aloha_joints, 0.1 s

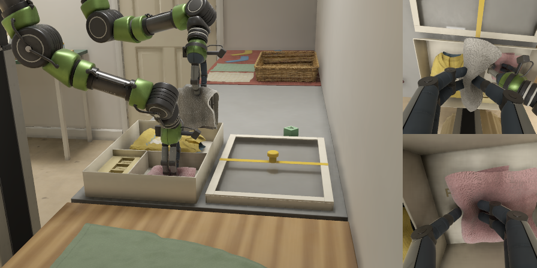R joints -9 18 53 43 -71 82, 538 -78 32, 0 0 -100, 3 -100 0, 27, tips 0 -23 146, 12 21 147, -12 21 147. L joints -11 21 83 39 -93 108, 586 56 233, -1 1 -100, 2 -100 -1, 5, tips 0 10 142, 12 -12 145, -12 -11 145. Torso joints 806. Base. Camera 908 -1271 560, -22 92 -32, 97 22 -3
[-0.189, 0.369, 1.446, 0.677, -1.631, 1.888, 0.04, 0.000, 0.010, 0.142, 0.012, -0.012, 0.145, -0.012, -0.011, 0.145, -0.154, 0.314, 0.925, 0.743, -1.236, 1.439, 0.21, 0.000, -0.023, 0.146, 0.012, 0.021, 0.147, -0.012, 0.021, 0.147, 0.806, 0.000, 0.000, 0.000]

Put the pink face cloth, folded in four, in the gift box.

[-0.189, 0.370, 1.445, 0.678, -1.631, 1.889, 0.00, 0.000, -0.007, 0.133, 0.012, 0.002, 0.139, -0.012, 0.005, 0.138, -0.151, 0.314, 0.918, 0.744, -1.234, 1.434, 0.27, 0.000, -0.022, 0.146, 0.012, 0.027, 0.147, -0.012, 0.029, 0.147, 0.806, 0.000, 0.000, 0.000]
